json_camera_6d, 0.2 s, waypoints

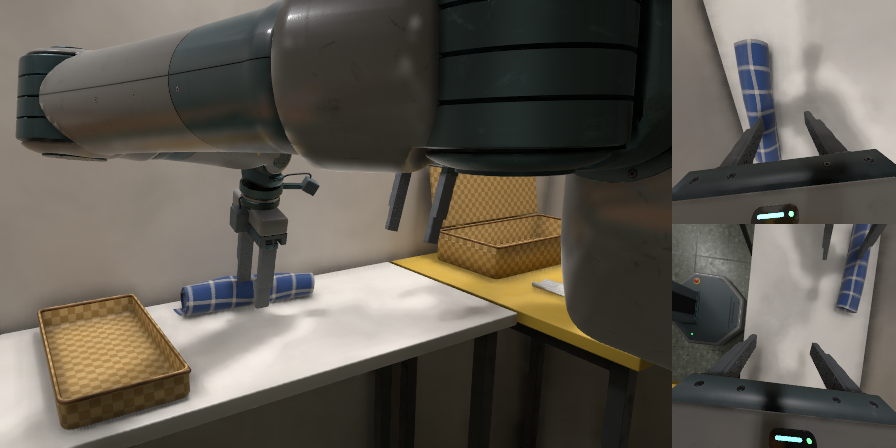R 133 11 947, -23 97 8, -51 -19 84, 100. L -148 112 946, -14 89 44, 49 45 -75, 75. Base. Camera 363, 0 -98 -21
{"right": {"position": [0.133, 0.011, 0.947], "rotation": [-0.831, -0.152, -0.535, -0.507, -0.186, 0.841], "gripper": 0.100}, "left": {"position": [-0.148, 0.112, 0.946], "rotation": [0.860, -0.110, 0.497, 0.490, 0.447, -0.748], "gripper": 0.075}, "base": [0.000, 0.000, 0.000]}

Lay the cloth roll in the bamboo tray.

{"right": {"position": [0.133, 0.011, 0.947], "rotation": [-0.830, -0.154, -0.536, -0.508, -0.187, 0.841], "gripper": 0.100}, "left": {"position": [-0.163, 0.107, 0.971], "rotation": [0.861, -0.110, 0.497, 0.489, 0.450, -0.747], "gripper": 0.075}, "base": [0.000, -0.001, 0.000]}
